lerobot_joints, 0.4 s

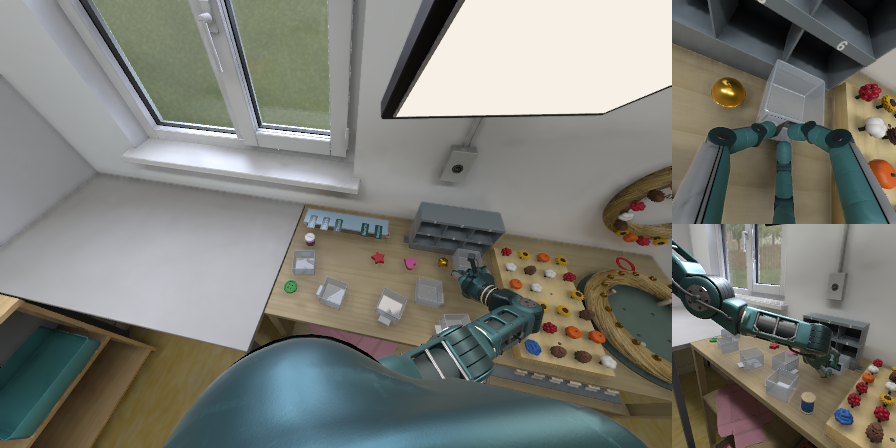R joints 85 43 35 57 -85 19, 288 -569 36, 52 -51 -68, -68 -74 3, 17, tips 0 -20 152, 12 7 150, -14 8 152. Torso joints 676. Base. Camera 100 -25 765, 59 -21 -78, -33 -94 0
{"j1.pos": 85.5, "j2.pos": 42.8, "j3.pos": 35.2, "j4.pos": 57.5, "j5.pos": -84.6, "j6.pos": 19.1, "grip.pos": 11, "thumb_x.pos": 0.0, "thumb_y.pos": -19.9, "thumb_z.pos": 151.7, "index_x.pos": 12.0, "index_y.pos": 6.9, "index_z.pos": 149.8, "middle_x.pos": -13.9, "middle_y.pos": 8.0, "middle_z.pos": 151.6, "t1.pos": 676.2, "forward.pos": 0.0, "left.pos": 0.0, "turn_left.pos": 0.0}

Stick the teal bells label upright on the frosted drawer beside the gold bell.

{"j1.pos": 85.8, "j2.pos": 48.5, "j3.pos": 22.7, "j4.pos": 59.7, "j5.pos": -83.6, "j6.pos": 16.0, "grip.pos": 29, "thumb_x.pos": 0.0, "thumb_y.pos": -28.7, "thumb_z.pos": 152.1, "index_x.pos": 28.8, "index_y.pos": 16.4, "index_z.pos": 153.6, "middle_x.pos": -23.9, "middle_y.pos": 14.0, "middle_z.pos": 152.6, "t1.pos": 676.2, "forward.pos": -0.2, "left.pos": 0.0, "turn_left.pos": 0.0}
